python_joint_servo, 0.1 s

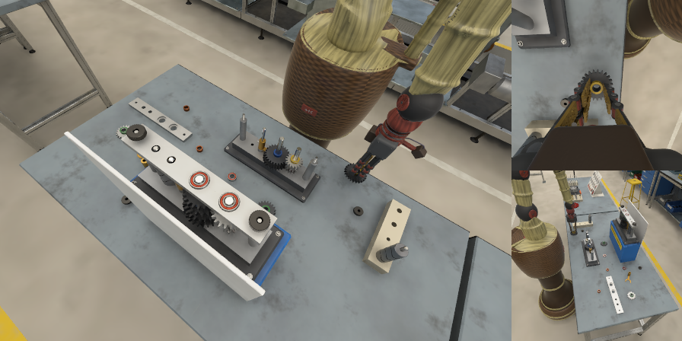R joints -42 10 51 108 1 10 131, 309 255 78, 0 0 -100, -100 0 0, 25. Torso joints 416. Base. Camera 839 164 675, -46 -24 -86, -58 81 8
arm.servo_j([-0.734, 0.182, 0.895, 1.887, 0.026, 0.171, 2.278])
arm.gripper.move(0.025)
torso.move(0.416)
base.move(0.000, 0.000, 0.000)

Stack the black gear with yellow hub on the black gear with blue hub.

arm.servo_j([-0.630, 0.090, 0.865, 1.967, 0.012, 0.217, 2.190])
arm.gripper.move(0.000)
